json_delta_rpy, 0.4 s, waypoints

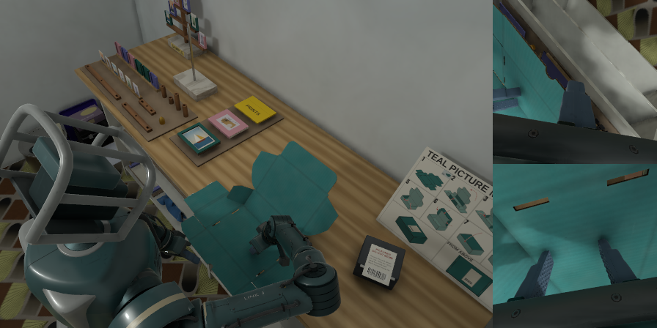R 461 -53 867, 2 36 -93, -100 4 0, 60. L 270 44 856, 45 -47 -76, -23 76 -60, 0. Base. Camera 11 -520 1941, 44 53 -73, 77 -64 0

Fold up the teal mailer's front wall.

{"right": {"position": {"x": 0.1, "y": -1.7, "z": -11.8}, "rotation": {"roll": -0.5, "pitch": -0.1, "yaw": 0.0}}, "left": {"position": {"x": 22.2, "y": -6.7, "z": -2.8}, "rotation": {"roll": 0.5, "pitch": 0.0, "yaw": 0.2}}, "base": {"forward": -0.2, "left": 0.0, "turn_left": 0.0}}
